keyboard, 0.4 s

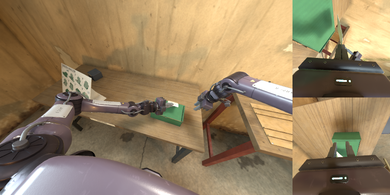R 336 532 392, -19 96 22, -35 14 -93, 28. L 172 539 414, 89 30 35, 15 -91 40, 0. Base. Head 20 48. Camera 708, 0 75 67, 100 0 0

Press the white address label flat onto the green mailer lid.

L> f19 w2 e1 x1
